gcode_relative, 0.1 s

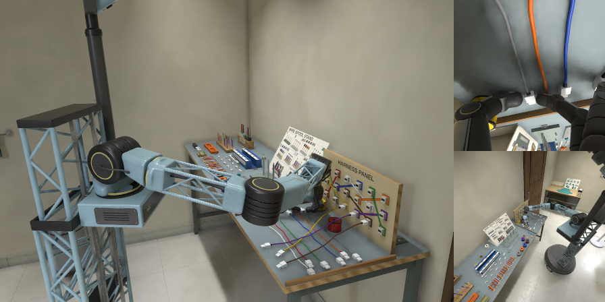R 717 401 7, -16 37 -92, -98 -14 12, 22, tips 0 -24 157, 30 125 156, 0 22 160, -30 125 157. Base. Camera 555 -997 719, -12 95 -29, 99 11 -4

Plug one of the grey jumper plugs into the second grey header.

G91 G1 X0.1 Y-0.2 Z-0.6 A0.0 B0.0 C0.0 S14.8
M100 (index) 0.0 -1.3 0.4
